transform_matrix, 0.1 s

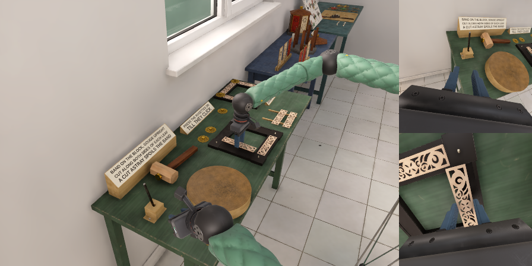R 803 -80 830, 0 0 -100, 6 100 0, 36. L 728 529 993, 71 -34 -61, -43 -90 0, 30. Base. Camera 375 1006 1688, 42 -71 -57, -86 -50 -1
right matrix: -0.998 0.062 0.000 0.803 0.062 0.998 -0.003 -0.080 0.000 -0.003 -1.000 0.830; gripper: 0.036
left matrix: 0.556 -0.428 0.713 0.728 -0.260 -0.904 -0.340 0.529 0.790 0.004 -0.613 0.993; gripper: 0.030
base: 0.000 0.000 0.000

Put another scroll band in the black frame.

right matrix: -1.000 0.026 0.000 0.803 0.026 1.000 -0.004 -0.064 0.000 -0.004 -1.000 0.817; gripper: 0.033
left matrix: 0.555 -0.428 0.713 0.728 -0.260 -0.904 -0.340 0.528 0.790 0.003 -0.613 0.994
